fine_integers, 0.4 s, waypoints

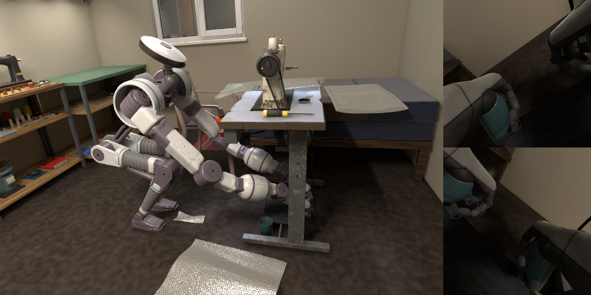R 949 62 54, 15 1 -99, 97 21 14, 0, tips 20 50 129, 29 66 134, 9 56 78. L 948 241 55, 14 1 -99, -99 -1 -14, 0, tips 21 -48 130, 29 -65 135, 9 -55 81. Base. Camera 953 -1390 1132, -28 88 -39, 96 27 -8
94905,6156,5449,19030,23586,1500,0,2035,5027,12892,2928,6572,13436,880,5577,7798,94833,24074,5505,-21531,21374,-1429,0,2132,-4782,13000,2934,-6511,13491,883,-5525,8090,0,0,0

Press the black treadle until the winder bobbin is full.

94255,5409,4376,19162,23564,1267,10,2496,5831,12632,3126,5532,12799,879,5482,8282,94123,24302,4626,-21530,21383,-1395,0,2436,-5501,12880,2987,-5860,13079,883,-5471,7859,-49,-26,5
